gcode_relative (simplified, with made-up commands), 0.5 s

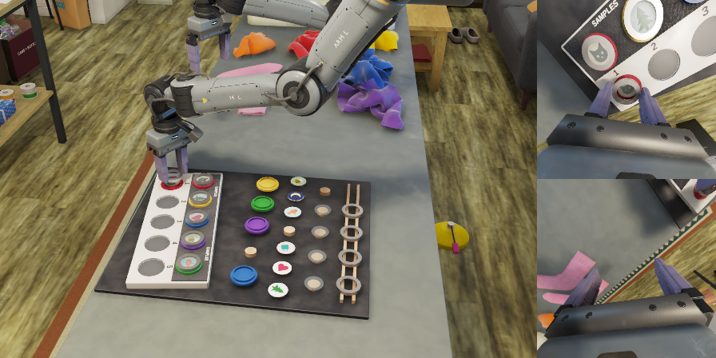R 491 -188 238, 0 0 -100, 57 82 0, 94. L 534 76 59, -1 0 -100, 60 80 0, 47. Base. Camera 120 1257 859, 13 -82 -56, -99 -15 -1

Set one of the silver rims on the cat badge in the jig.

T2 G91 G1 X4.3 Y0.4 Z-8.2 A0.0 B0.0 C0.0 S37.4
